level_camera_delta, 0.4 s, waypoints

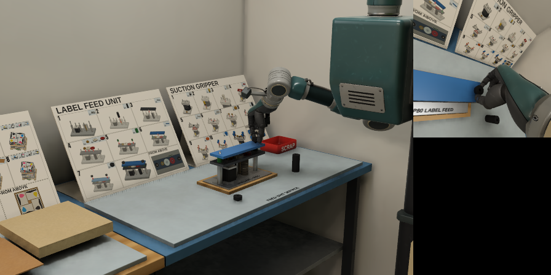R 161 461 1720, 0 100 1, -40 0 92, 9, tips 15 30 124, 15 64 125, 7 43 70, -10 40 62, -21 40 55. Base. Camera 597, 0 26 97, 100 0 0

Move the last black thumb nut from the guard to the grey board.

R498499499500404500491t501509498i502489497m500500495r500500497l500500497 B500500500
